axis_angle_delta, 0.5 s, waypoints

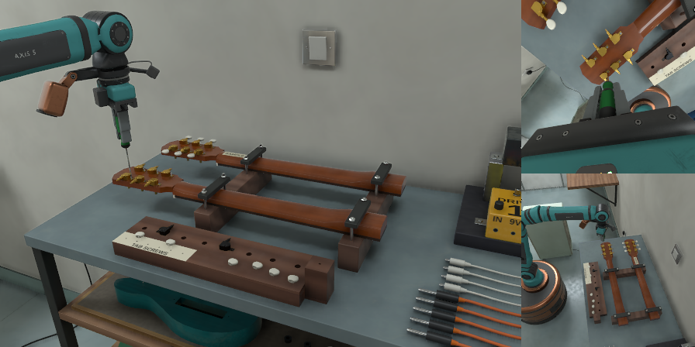R 727 -154 195, 0 1 -100, -53 -85 -1, 20. Base. Camera -72 -845 555, 83 37 -42, 39 -92 -4

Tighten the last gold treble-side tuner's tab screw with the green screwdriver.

position: 0.0 0.1 -0.2; rotation: 0.00 -0.01 -1.00 16.5; gripper: 0.0
base: 0.0 0.0 0.0
